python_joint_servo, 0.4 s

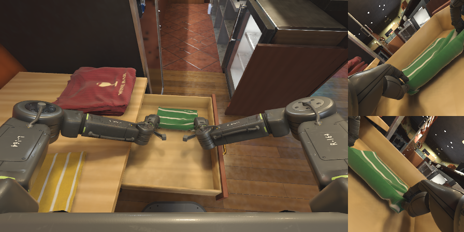R joints 72 30 -124 101 4 -65 118, 507 -114 687, 21 -1 -98, 98 -3 21, 0, tips 13 41 101, 19 52 106, 4 51 106, -11 43 102, -23 44 92. L joints 69 31 -119 98 2 -56 109, 520 88 688, 20 -3 -98, -97 13 -21, 0, tips 13 -45 99, 19 -52 106, 2 -48 105, -10 -43 102, -23 -45 92. Torso joints 667. Base. Head 0 54. Camera 127 0 1326, 58 0 -82, 0 -100 0
right.servo_j([1.254, 0.531, -2.159, 1.764, 0.078, -1.142, 2.055])
right.gripper.move(0.000)
right.move_thumb(0.013, 0.041, 0.101)
right.move_index(0.019, 0.052, 0.106)
right.move_middle(0.004, 0.051, 0.106)
right.move_ring(-0.011, 0.043, 0.102)
right.move_little(-0.023, 0.044, 0.092)
left.servo_j([1.211, 0.535, -2.072, 1.707, 0.042, -0.983, 1.900])
left.gripper.move(0.000)
left.move_thumb(0.013, -0.045, 0.099)
left.move_index(0.019, -0.052, 0.106)
left.move_middle(0.002, -0.048, 0.105)
left.move_ring(-0.010, -0.043, 0.102)
left.move_little(-0.023, -0.045, 0.092)
torso.move(0.667)
base.move(0.000, 0.000, 0.000)
head.move(-0.001, 0.950)

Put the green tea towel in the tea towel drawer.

right.servo_j([1.237, 0.531, -2.162, 1.775, 0.068, -1.156, 2.061])
right.move_thumb(0.019, 0.071, 0.079)
right.move_index(0.017, 0.026, 0.093)
right.move_middle(0.004, 0.037, 0.099)
left.servo_j([1.195, 0.543, -2.074, 1.723, 0.031, -0.992, 1.904])
left.move_thumb(0.019, -0.071, 0.080)
left.move_index(0.016, -0.026, 0.093)
left.move_middle(0.004, -0.038, 0.099)
head.move(-0.002, 0.949)
